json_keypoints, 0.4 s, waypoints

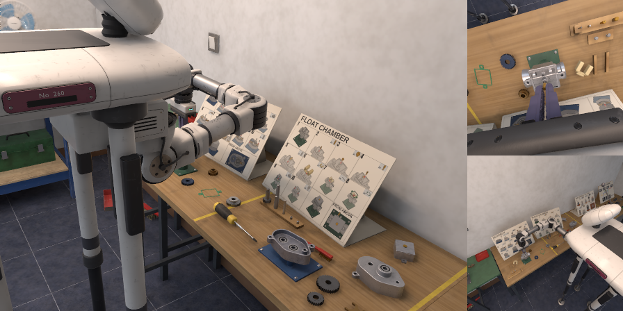R 569 403 159, 0 -1 -100, 0 100 -1, 5. Base. Camera -163 -849 753, 56 71 -43, 80 -60 6
{"arm": {"points": [568.9, 403.9, 278.6, 569.4, 390.7, 158.7, 569.4, 415.8, 158.5]}, "base": [0.0, 0.0, 0.000]}

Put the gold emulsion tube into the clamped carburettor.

{"arm": {"points": [570.3, 404.2, 273.3, 570.8, 390.9, 153.4, 570.8, 416.2, 153.2]}}
